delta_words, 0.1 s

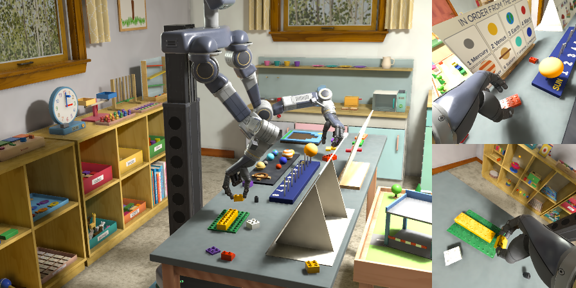R 61 632 1622, 6 97 -24, -96 13 25, 26, tips 15 27 124, 24 67 125, 6 68 125, -10 43 56, -22 42 51. L 503 625 2229, -29 93 -24, -58 3 82, 46, tips 15 -16 124, 24 -77 126, 6 -77 125, -10 -41 66, -21 -39 60. Base. Camera 1444, -1 27 96, 100 3 0

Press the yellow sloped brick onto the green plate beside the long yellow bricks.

R left 11 down 12 away 1 tipnear 1 cw 4 tipright 2 close 15t503521494i499488497m499492497r500500500l500500500 L right 0 open 1t500500500i500500500m500500500r500500500l500500500 B500500500
